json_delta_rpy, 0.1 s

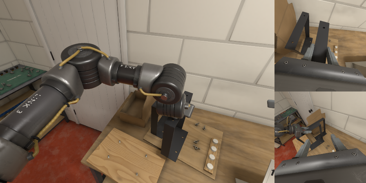R 484 -321 485, 66 56 -50, 64 -77 0, 70. L 583 -93 324, 70 -30 -65, -39 -92 1, 40. Base. Camera 139 16 724, 78 14 -60, 18 -98 0

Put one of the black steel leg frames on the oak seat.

{"left": {"position": {"x": -20.5, "y": 8.5, "z": 1.2}, "grip": 0.00}}
